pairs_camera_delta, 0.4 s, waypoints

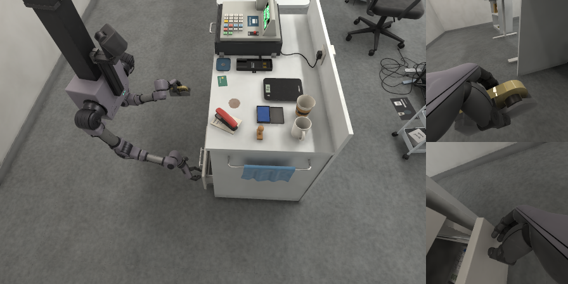R -91 219 1805, 81 8 58, -1 99 -12, 20, tips 15 29 124, 22 64 126, 5 64 126, -12 65 122, -32 66 110. L -242 -379 1905, 48 46 75, 0 85 -52, 51, tips 15 -10 124, 23 -77 125, 5 -77 125, -14 -77 121, -34 -77 109. Base. Camera 1888, -4 -52 -85

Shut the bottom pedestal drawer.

R: position x=+83 y=+2 z=-6 rotation rx=-0.1 ry=-0.1 rz=+0.1 grip=+1 thumb thumb_x=+0 thumb_y=+0 thumb_z=+0 index index_x=+0 index_y=+3 index_z=+1 middle middle_x=+0 middle_y=+0 middle_z=+0 ring ring_x=+0 ring_y=+0 ring_z=+0 little little_x=+0 little_y=+1 little_z=+0 | L: position x=+1 y=-1 z=-2 rotation rx=-0.1 ry=+0.0 rz=+0.0 grip=-15 thumb thumb_x=+4 thumb_y=-47 thumb_z=-15 index index_x=-2 index_y=+25 index_z=-6 middle middle_x=+0 middle_y=+15 middle_z=-4 ring ring_x=+0 ring_y=+5 ring_z=-1 little little_x=-5 little_y=+4 little_z=+0 | base forward=+0 left=+0 turn_left=+0.0
